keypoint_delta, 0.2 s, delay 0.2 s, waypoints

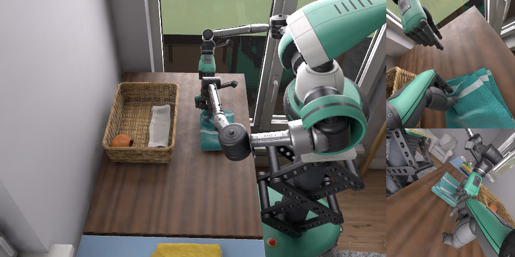R 82 1079 1320, 1 99 -14, -2 -14 -99, 29, tips 15 17 124, 15 77 126, 6 44 74, -10 40 66, -21 39 60. L 70 1105 1144, 6 96 -26, 25 -27 -93, 0, tips 15 -35 125, 17 -51 126, 7 -43 71, -10 -40 63, -21 -39 58. Base. Camera 1141, 0 72 69, 100 0 0

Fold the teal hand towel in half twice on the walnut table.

R500500502500501496500500497t500500500i500500500m500499500r500500500l500500500 L499500500502499494499501502t501479492i503520491m500500497r500500498l501499498 B500500500
